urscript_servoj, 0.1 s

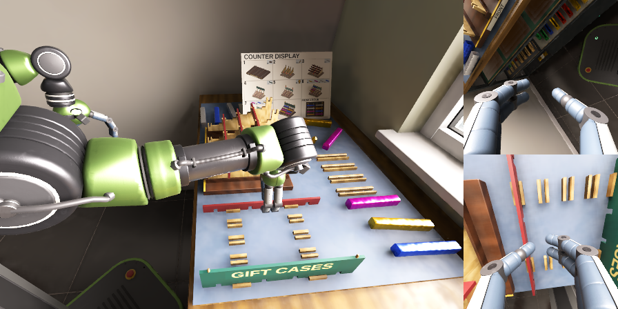R joints 27 2 84 36 -76 102, 464 -359 79, -5 -4 -100, -71 -71 6, 17, tips 0 -18 145, 12 16 147, -12 16 147. L joints -15 -28 119 10 -104 15, 303 141 135, 42 -11 -90, -91 -2 -42, 36, tips 0 27 146, 12 -26 147, -12 -26 147. Torso joints 844. Base. Camera 137 -508 523, 60 49 -64, 64 -77 1
servoj([0.4797, 0.0294, 1.4614, 0.6223, -1.3275, 1.7745]) # right
rq_move(221) # right
set_thumb([0.000, -0.018, 0.145]) # right
set_index([0.012, 0.016, 0.147]) # right
set_middle([-0.012, 0.016, 0.147]) # right
servoj([-0.2697, -0.4896, 2.0807, 0.1716, -1.8174, 0.2539]) # left
rq_move(183) # left
set_thumb([0.000, 0.027, 0.146]) # left
set_index([0.012, -0.026, 0.147]) # left
set_middle([-0.012, -0.026, 0.147]) # left
set_torso([0.844])
set_base([0.000, 0.000, 0.0000])

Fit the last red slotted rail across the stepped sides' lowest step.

servoj([0.4517, 0.0410, 1.4310, 0.6217, -1.2961, 1.7859]) # right
rq_move(222) # right
servoj([-0.2687, -0.4890, 2.0802, 0.1720, -1.8182, 0.2530]) # left
rq_move(182) # left
set_base([0.000, 0.000, -0.0002])
